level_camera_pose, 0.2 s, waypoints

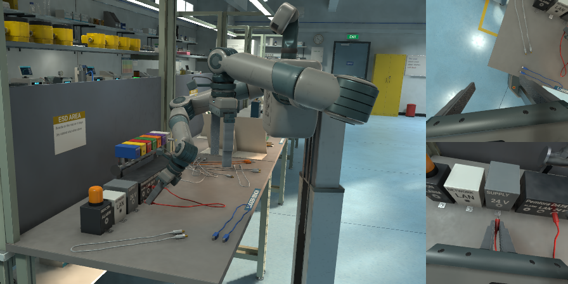R -231 549 1445, -55 82 16, 27 0 96, 13. L 30 257 1034, 0 100 0, -22 0 98, 128. Base. Camera 1405, 1 21 98, 100 -4 0
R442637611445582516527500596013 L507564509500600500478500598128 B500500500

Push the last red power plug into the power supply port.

R439638612444582515527500596000 L507564508500600500479500598128
